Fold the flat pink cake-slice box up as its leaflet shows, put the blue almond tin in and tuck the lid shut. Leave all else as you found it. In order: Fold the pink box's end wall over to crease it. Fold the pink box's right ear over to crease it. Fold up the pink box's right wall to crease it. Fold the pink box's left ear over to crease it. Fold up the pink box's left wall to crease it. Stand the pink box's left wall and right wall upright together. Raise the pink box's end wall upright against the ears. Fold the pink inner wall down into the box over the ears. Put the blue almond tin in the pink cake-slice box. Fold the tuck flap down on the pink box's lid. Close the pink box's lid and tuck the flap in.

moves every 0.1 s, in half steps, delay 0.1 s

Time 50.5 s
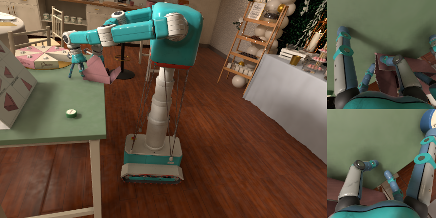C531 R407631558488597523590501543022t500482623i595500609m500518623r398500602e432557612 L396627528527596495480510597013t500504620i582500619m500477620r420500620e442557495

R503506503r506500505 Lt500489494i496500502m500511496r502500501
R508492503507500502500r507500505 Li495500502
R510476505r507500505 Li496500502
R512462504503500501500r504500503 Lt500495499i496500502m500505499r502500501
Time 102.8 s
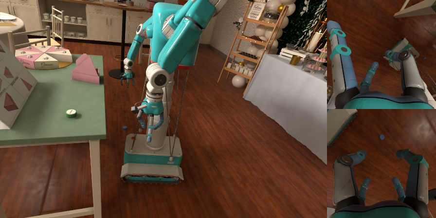C531 R444702666500600500479500598081t500453623i547500623m500547623r453500623e469582677 L504614403499600500400499497025t500519623i592500612m500481623r404500609e536498420

hold
hold
R502502499 L500502500
R502508499e497510499 L500508500e493508498
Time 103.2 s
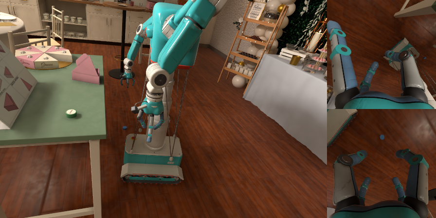C531 R444702666500600500479500598081t500453623i547500623m500547623r453500623e469582677 L504614403499600500400499497025t500519623i592500612m500481623r404500609e536498420

R502514499e501518502 L502514499e490514502
R500520500e501524504 L502520499e490520502
R500526500e503530503 L500526500e492526501
R500532500e503538503 L500534500e492532501
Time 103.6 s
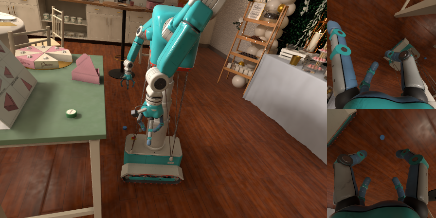C531 R444707666500600500479500598081t500453623i547500623m500547623r453500623e469585677 L504619403499600500400499497025t500519623i592500612m500481623r404500609e535501420

R503538501e503542503 L500538500e489538500
R502544499e502548499 L501544502e487540499
R500550500e502554495 L500550500e485544495
R500550500e502554495 L502550499e485546495
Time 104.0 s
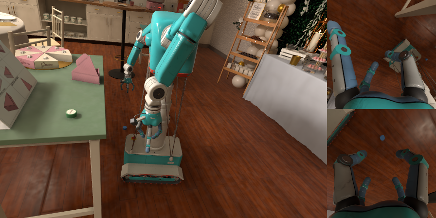C531 R444716666500600500479500598081t500453623i547500623m500547623r453500623e470594677 L504628403499600500400499497025t500519623i592500612m500481623r404500609e532509420

R500542500e500546500 L502542499e489540500
R500540500e501544502 L500540500e492540501
R501540502e501542502 L500538500e492540501
R503540501e501544502 L502540499e490540502
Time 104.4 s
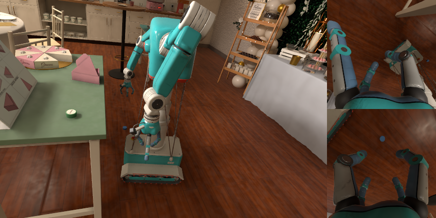C531 R444726666500600500479500598081t500453623i547500623m500547623r453500623e470605677 L504638403499600500400499497025t500519623i592500612m500481623r404500609e530518419

R500540500e499542503 L502540499e490538502
R502542499e499544503 L501540502e489540500
R502538499e499542503 L500538500499500498500e490538502
R500536500e500540504 L500536500e492538501
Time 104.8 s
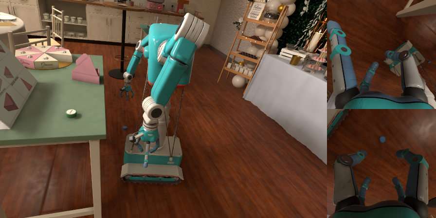C531 R444736666500600500479500598081t500453623i547500623m500547623r453500623e470614677 L504647403500600500400500497025t500519623i592500612m500481623r404500609e528527419

R500540500e499542503 L502540499e490540502
R502544499e498546501 L503544501e487542501
R500540500e499544503 L500542500e489540500
R501536502e500542504 L500538500e490538502
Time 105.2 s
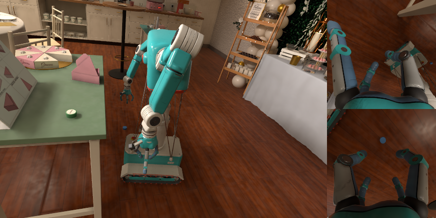C531 R444745666500600500479500598081t500453623i547500623m500547623r453500623e470623678 L504657403500600500400500497025t500519623i592500612m500481623r404500609e525535420

R503538501e500540504 L502536499e490536502
R502538499e499542503 L502536499e490538502
R500538500e499542503 L500538500e490538502
R500538500e500542504 L500538500e490538502
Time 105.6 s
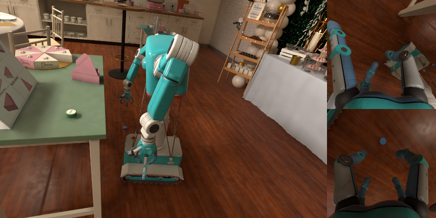C531 R444753666500600500479500598081t500453623i547500623m500547623r453500623e470632679 L504665403500600500400500497025t500519623i592500612m500481623r404500609e523543420

R502540499e499544503 L501540502e487540501
R502540499e498542501 L500540500e487540501
R500538500e499542503 L502538499e487540501
R500536500499500498500e498540505 L502536499e490538502
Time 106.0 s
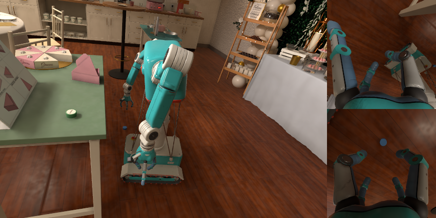C531 R445763666500600500479500598081t500453623i547500623m500547623r453500623e469641680 L504674403500600500400500497025t500519623i592500612m500481623r404500609e521552420

R501536502e498540505 L500536500e491538504
R500538500e498542505 L500538500e490540502
R500542500e499544503 L502542499e487542501
R500542500e499546503 L502542499e487542501
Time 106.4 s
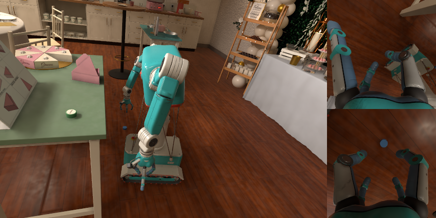C531 R445771666501600500479500598081t500453623i547500623m500547623r453500623e469650681 L504683403500600500400500496025t500519623i592500612m500481623r404500609e519560421

R500540500e500544504 L502540499e489542500
R501538502e500542504 L500538500e490540502
R501538502e498540505 L500538500e490540502
R502540499e498542505 L500540500e490542502
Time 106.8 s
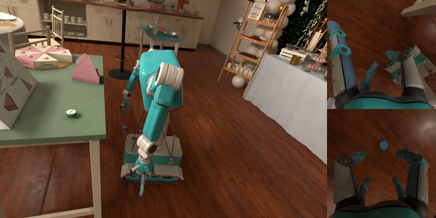C531 R445781666501600500479500598081t500453623i547500623m500547623r453500623e469659682 L504692403500600500400500496025t500519623i592500612m500481623r404500609e516569421

R499540498e500544504 L502540499e490542502
R500538500e500542506 L502538499e493540503
R500540500e500544504 L500540500e492542501
R498540501501500502500e500544504 L501540502e492542501
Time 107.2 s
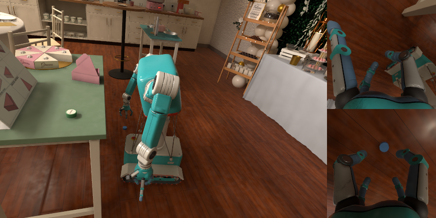C531 R445790666501600500479500598081t500453623i547500623m500547623r453500623e468668683 L504701403500600500400500496025t500519623i592500612m500481623r404500609e514578421

R500540500e500544504 L501540502e492542501
R500536500e500542506 L500536500e493540503
R499532498e501538508 L499532498e496536506
R496524501e502532512 L502526499e499532509
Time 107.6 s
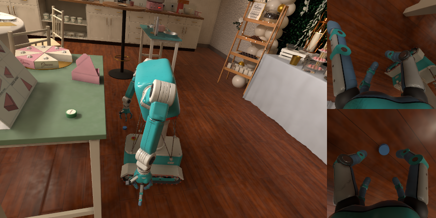C531 R445798666501600500479500598081t500453623i547500623m500547623r453500623e468678684 L504710403500600501400500496025t500519623i592500612m500481623r404500609e512586422

R498518501e504526509 L500520500e498524507
R498512501e503518503 L500514500e499516503
R498506501501500502500
R500502500
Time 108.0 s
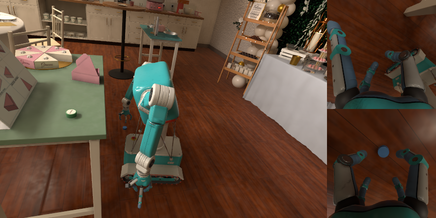C531 R444802666500600500479500598081t500453623i547500623m500547623r453500623e469683686 L504714403500600500400500496025t500519623i592500612m500481623r404500609e512592423

R499500498
hold
L500500500498500501500
hold
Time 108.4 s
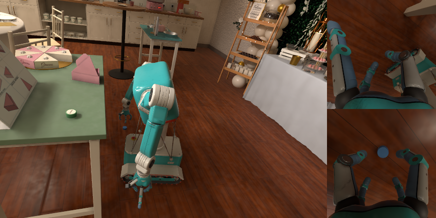C531 R444802666500600500479500598081t500453623i547500623m500547623r453500623e469684686 L504714403500600500400500496025t500519623i592500612m500481623r404500609e512592423

hold
hold
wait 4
R503502501 L503502501
R506516500499500498500e513522501 L503514501e491516499
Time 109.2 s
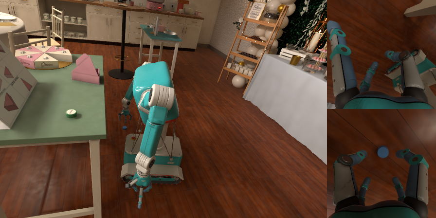C531 R444802666500600500479500598081t500453623i547500623m500547623r453500623e469684686 L504714403499600500400499496025t500519623i592500612m500481623r404500609e512592423

R509534501e519542504 L502530499501500497500e485534499
R508546499e516554502 L502544499e485546499
R500546500e511554500 L500546500e489548498
R498544501e511552500 L500544500e491546499
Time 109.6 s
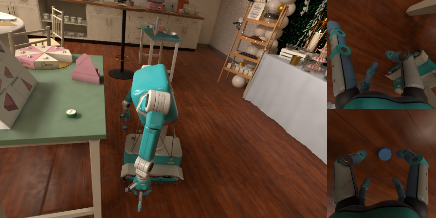C531 R445811666501600500479500598081t500453623i547500623m500547623r453500623e472691686 L505722403501600500400501496025t500519623i592500612m500481623r404500609e509598423

R494532502e508542505 L500534500e498538505
R494514500501500502500e510526509 L500518500499500503500e504524509
R492500501e507510506
hold
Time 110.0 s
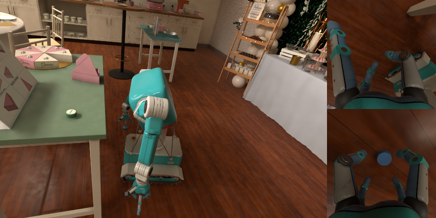C531 R444816666500600500479500598081t500453623i547500623m500547623r453500623e474700687 L504729403500600500400500496025t500519623i592500612m500481623r404500609e509606424

hold
hold
R502502499t500501500i499500500m500499500r501500500
R501512502t500505500i495500500m500495500r505500500
R500524506
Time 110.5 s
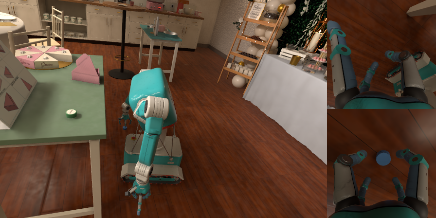C531 R444817666500600500479500598081t500453623i547500623m500547623r453500623e474700687 L504729403499600500400499496025t500519623i592500612m500481623r404500609e509606424

R501532508t500501500i499500500m500499500r501500500 L500498500
R501534508498500501500t500508499i488500499m500488499r512500499
R501532508t500502500i498500500m500498500r502500500
R500528506t500508499i489500499m500489499r511500499
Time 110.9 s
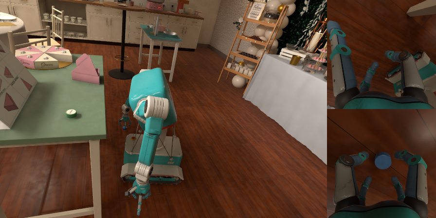C531 R444823667500600500479500598070t500458623i542500623m500542623r458500623e473705683 L504729403500600500400499496025t500519623i592500612m500481623r404500609e509606424

R499524503t500498500i503500500m500503500r497500500
R500522500
R500518500
R500514500
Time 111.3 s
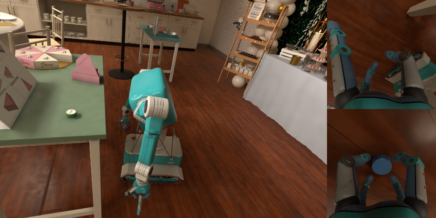C531 R443829668500600499479501598065t500460623i539500623m500539623r461500623e471709679 L504729403500600500400500496025t500519623i592500612m500481623r404500609e509606424

R500508500
hold
hold
hold
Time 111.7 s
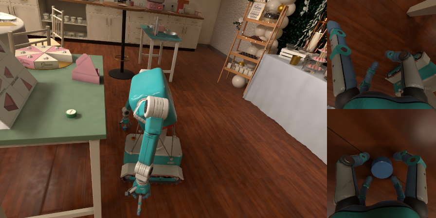C531 R443832668500600499479500598069t500459623i541500623m500541623r459500623e471711677 L504729403500600500400500496025t500519623i592500612m500481623r404500609e509606424

R502498499t500508500i492500500m500492500r508500500
R502500499t500512500i488500500m500488500r512500500
Rt500512500i488500500m500488500r512500500
Rt500512500i488500500m500488500r512500500
R500498500t500511500i489500500m500489500r511500500
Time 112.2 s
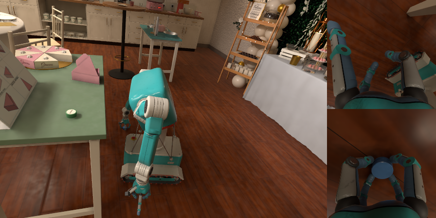C531 R444832668500600500479500598045t500471623i530500623m500530623r470500623e471711677 L504729403500600500400500496025t500519623i592500612m500481623r404500609e509606424

Rt500504498i493500498m500493498r507500498
Rt500513494i480500491m500480491r519500491
Rt500522488i469500482m500468482r530500482
Rt500523487i468500480m500467480r532500481
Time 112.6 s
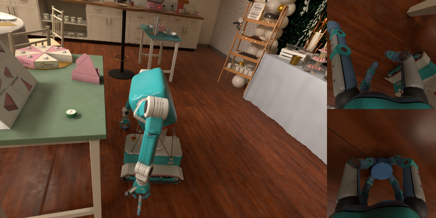C531 R444832668500600500479500598039t500474623i527500623m500527623r474500623e471711677 L504729403500600500400500496025t500519623i592500612m500481623r404500609e509606424

Ri468500481m500468481r531500482
Rt500522488
Rt500522489i469500482
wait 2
R498482501
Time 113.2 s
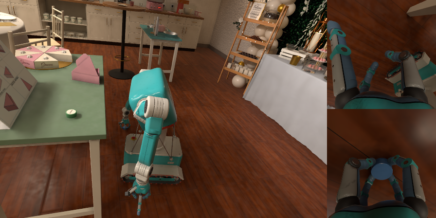C531 R444832668500600500479500598038t500475622i526500622m500526623r474500622e471711677 L504729403500600500400500496025t500519623i592500612m500481623r404500609e509606424

R498468501
R499458503
R500452500502500499500
R499434498
